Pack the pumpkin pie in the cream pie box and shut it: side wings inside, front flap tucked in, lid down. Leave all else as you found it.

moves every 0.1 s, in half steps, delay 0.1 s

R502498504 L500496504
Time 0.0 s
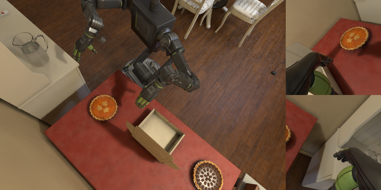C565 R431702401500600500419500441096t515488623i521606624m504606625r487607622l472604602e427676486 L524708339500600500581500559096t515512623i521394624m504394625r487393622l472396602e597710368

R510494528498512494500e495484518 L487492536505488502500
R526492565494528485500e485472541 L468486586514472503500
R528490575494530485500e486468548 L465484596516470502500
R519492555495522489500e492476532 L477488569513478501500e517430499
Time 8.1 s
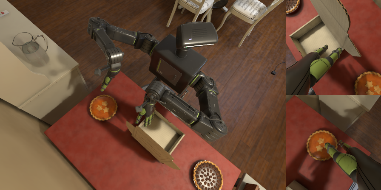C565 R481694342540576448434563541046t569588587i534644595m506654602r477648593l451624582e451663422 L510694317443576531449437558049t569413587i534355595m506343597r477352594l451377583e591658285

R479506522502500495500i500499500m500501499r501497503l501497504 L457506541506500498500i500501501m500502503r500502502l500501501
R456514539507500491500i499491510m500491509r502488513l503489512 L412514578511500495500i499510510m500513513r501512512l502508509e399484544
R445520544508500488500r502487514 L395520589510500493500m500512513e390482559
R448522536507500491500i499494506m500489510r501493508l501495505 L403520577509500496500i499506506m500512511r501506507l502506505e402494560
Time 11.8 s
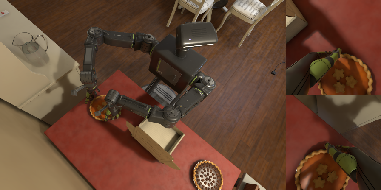C565 R451733339549574455442567546033t569588587i532631610m506641614r479633609l454612594e446683424 L466732329448574541445433550030t568412586i531374614m506359614r479367609l455391598e550678302

R504502498i499495503m500477512r503478512l505481510 L502500499i499507502m500523512r503524513l501505502
R504508498i499495503 L502508499i499507502l502507502
R504510498i499494503m500489506r501490505l502491505 L503510501i498514505m500512506r501512507l503511504
R504506498i499493502m500499501r500502499l501495502 L501508502i501496498m500508503r500499500
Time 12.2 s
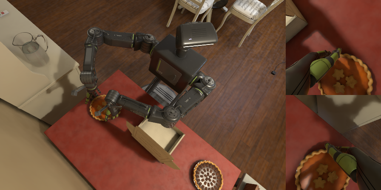C565 R451734338549575455442567546021t569588587i531624615m506623624r481617618l458597603e446684424 L466733329448575541444433550019t568412586i531379615m506377624r481385619l456397601e550679302

R507502497i501507494m500499501r501500500l500499500 L497504503i500500501m500502501r500501500l500499500
R511502495t499500500i502511491m500495502r501497502l501498501 L496502506t499499500i500502501m500504502r500504501l500502501
R508498494t499501500i501508494m500492503r501493503l501498501 L496498506t497498499i499507503m500506502r501506502l501504502
R508496494499500498500t498502499i500499500m500488504r501490504l502495502 L496496506t496497499i499507503m500509503r501507502l502507502
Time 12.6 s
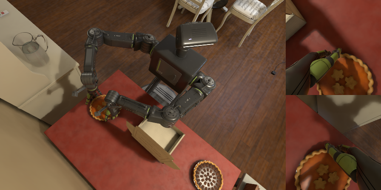C565 R452735338549575455441566547023t569588587i532628611m506623625r481617618l458594604e446684424 L465734329448575541444434550016t568412586i531381616m506381626r481387620l458402603e549680303

R508490494t498502499i499496503m500488504r501490504 L497490508t496498499r501506502l501504501
R509482496t499500500i499491506m500489504l502495501 L497482508t496497499m500509503r501507502l501503501
R509472496t499501500i499492505m500489504r501491503l501495501 L500472509t496498499l501503501
R509464496t498501499i499493504l501496501 L500464509t497498499i499504501m500506502r500503501
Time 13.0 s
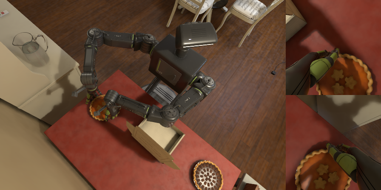C565 R452734338549575456442566547016t567589586i531623614m506618626r482613620l461587606e446683423 L465733329448575541444434550009t563408585i530383617m506385627r482391621l460409605e549678304

R508466494t498501499i499495503m500491503l501496500 L499466507t507505502i499510503m500500501r500500501l499498499
Ri499496502m500493502 Lt507505502i499511504
Rt504497501i499490503m500499500r500497501l497508498 Lt506504502i499512504l499497499
R507494497i499489503 Li498512504m500502500l500499500
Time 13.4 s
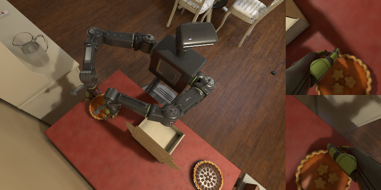C565 R452729338549575455442566547011t565591585i530617617m506616627r482610621l462583607e446682423 L465728329448575541444434550011t567411586i530385617m506383627r482391622l459408605e549677304

Ri499489503r500497501 Li498513504r500502500
Ri499489503m500499501r501496501 Li498513504
Ri499489504 L499494507i498513504
Ri499489504r501496501 Li498513504
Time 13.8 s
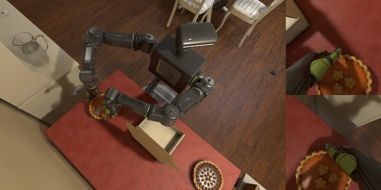C565 R452729338549575455442566547011t568588587i530613618m506616627r481610621l459592605e446682423 L465728329448575541444434550010t569412587i529388618m506385627r482392621l459407605e549677304

Ri498489504r501496501 Li498513504
Ri498489503 Li499513504
Ri498491503
R513490501r501496502 L507490510i499510503
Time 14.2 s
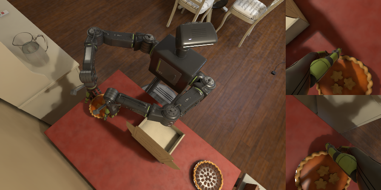C565 R452729338549575455442566547009t568588587i529608620m506615628r482609621l459592605e446682423 L465728329448575541444434550008t569412587i529393620m506385627r482392621l459407605e549677304

R539468514 L531468526
R564446527 L555446537i499509503
R576438530i499493502e504472520 L570436540i499509503
R578442525 L569442533i499508503e541456478
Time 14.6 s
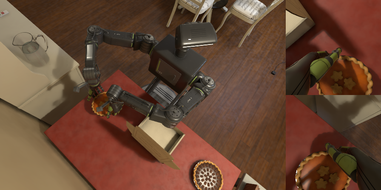C565 R458724341549575455442567547008t568588587i529607620m506615628r482609622l459592605e446680426 L471723333448575541444434550008t569412587i529393620m506385627r482392621l459407605e553673301

R575452518 L566450526503502501500e547430488
R575458511 L567458519i499508502r501501500e558406499
R580464503i500494502 L573462508e568408501
R587470490500500500500 L581466495e576430493
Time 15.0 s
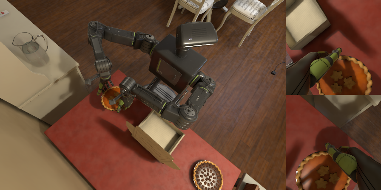C565 R475713346549574454442567547008t568588587i529607620m506615628r482608622l459592605e448673426 L488712338447575541444434550008t569412587i529393621m506385627r482392621l459407605e568654297

R595472474 L590470481e584456479
R601474462r501496501 L597474467i499507502r500501501e593478468
R604478453i499495501 L599478457i499506501e600494465
R606480448 L600480454e605504465
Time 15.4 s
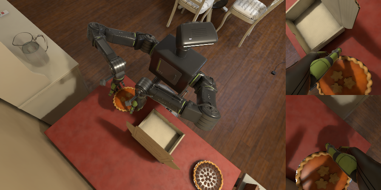C565 R492708341548575455442566547008t568588587i529607621m506615628r482608622l459592605e450668415 L505707333447575541445434550007t569412587i529394621m506385627r482392621l459407605e583648293

R599480446i499496501 L595480452i499505501e605512470
R591484448i500497501 L586482452502500499500e599518477
R582486449r501497500 L578486453r500502500e593522484
R576486449i500498501 L572488456i500504502e587524489
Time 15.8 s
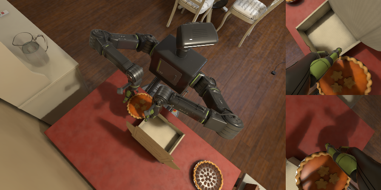C565 R513705330549575455442566547008t568588587i529606621m506615628r482607622l459592605e458661396 L525704322447574541445433550007t569412587i528394620m506385627r482391622l459407605e605650287

R573486451i499498501 L569488457500502500500e582526493
R571488452r501498501 L567488458e578528499
R569490453 L564490457i500505501e575530502
R566490452i499497501 L562490456
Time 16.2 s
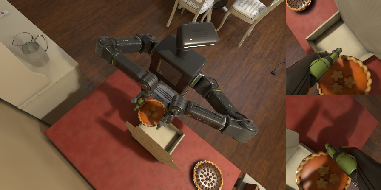C565 R528703319549575455442566547009t568588587i529608620m506615628r482608621l459592605e469657381 L541702311447574542445433550008t569412587i529392620m506385627r482392621l459407605e624656285

R562490451r500497501 L559490455r500501501
R559492450 L556492454
R555492450i500497500 L551494452
R547494453 L543494458
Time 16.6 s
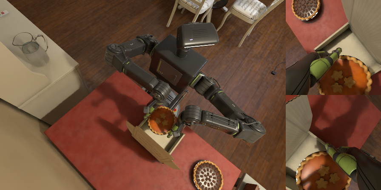C565 R543702307549575455442566547009t568588587i529608620m506615628r482608621l459592605e484656367 L555701299447574542445433550008t569412587i529392620m506385627r482391622l459407605e641666287

R527494473 L525494476
hold
Rr501497502
Li499504502r500503500
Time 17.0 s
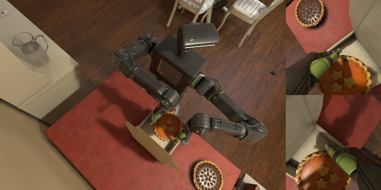C565 R548702301549575455442566547009t568588587i529608620m506615628r482609621l459592605e488656365 L560701294447574542445433550008t569412587i529392620m506385627r482391622l459407605e644668287

Ri499498501 L500496504
hold
Ri500498502r501496501 Lr500502501
Ri500497502 Li500504501
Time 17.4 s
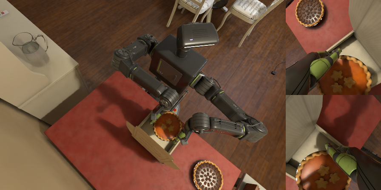C565 R548702301549574455442567547009t568588587i529609620m506615628r482609622l459592605e488656365 L560701294448574542445433550008t569412587i529392620m506385627r482392621l459407605e644668288

L498496505
R500496500r500496501 Lr500501501
R491508493 L488508497
R478524484500502500500 L475524487500502500500
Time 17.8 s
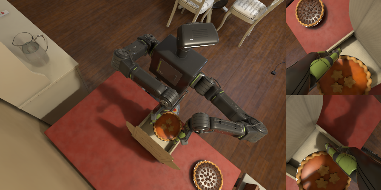C565 R547703301549574455442567547009t568588587i529609620m506615628r482608622l459592605e488657364 L559702293447574542445433550009t569412587i529391620m506385627r482391622l459407605e643668287

R472536480i499496501 L471538482
R475542483499502498500 L473544483498502501500
R481548486 L479548487498502501500i499505501e491508493
R487556490i500497500 L486554493r501502500e493510494
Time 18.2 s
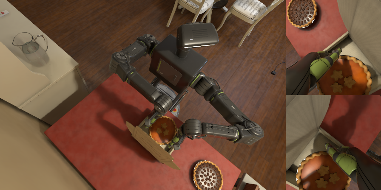C565 R542711297549574454443567548009t568588587i529608620m506615628r482608622l459592605e486661364 L554711289448574542445433551008t569412587i529392620m506385627r482392622l459407605e640669285

R492558491r501497500 L489556496
R494558492 L492558497
R496552495 L495552498
R497544499e495540489 L496544502i500504501r500501500
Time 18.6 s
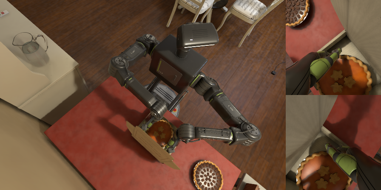C565 R540726295549574454443567547008t568588587i529608620m506615628r482608621l459592605e484669362 L552725287448574542445433551008t569412587i529392620m506385627r482392622l459407605e639673283

R500536500e496540491 L497536503
R501532502e500530491 L497532503
R501526502i500498501e501524493 L498526505
R501520502r500498502e501524493 L500518504
